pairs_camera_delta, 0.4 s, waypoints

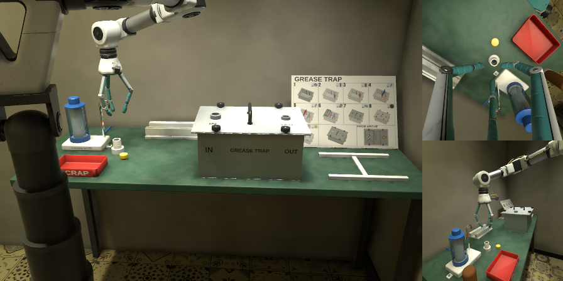R -367 -115 1403, 2 93 38, -100 4 -4, 48, tips 0 -30 199, 26 15 199, -26 15 200. Base. Camera 610, -1 -92 -39

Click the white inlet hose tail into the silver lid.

position x=-9 y=+127 z=+60 rotation rx=+0.6 ry=-0.1 rz=+0.3 thumb thumb_x=+0 thumb_y=+0 thumb_z=+0 index index_x=+0 index_y=+0 index_z=+0 middle middle_x=+0 middle_y=+0 middle_z=-1 | base forward=+0 left=+0 turn_left=+0.0
